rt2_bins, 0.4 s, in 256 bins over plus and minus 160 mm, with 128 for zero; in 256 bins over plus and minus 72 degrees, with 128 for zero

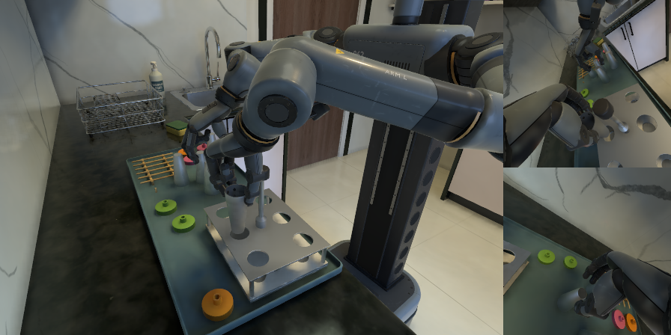R 583 -130 115, 0 0 -100, 93 -36 0, 45, tips 17 16 124, 26 77 125, 6 77 125, -13 41 66. L 638 101 153, 1 -1 -100, -17 99 -1, 33, tips 17 -21 124, 26 -69 125, 6 -70 125, -14 -43 56. Base. Camera 851 463 428, -49 -73 -48, -82 57 -2

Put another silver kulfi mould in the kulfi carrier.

0 128 128 106 127 128 127 172 128 134 128 128 123 128 128 122 128 128 128 128 127 128 101 131 130 128 207 128 128 128 128 128 128 128 128 128 128 128 128 128 128 128
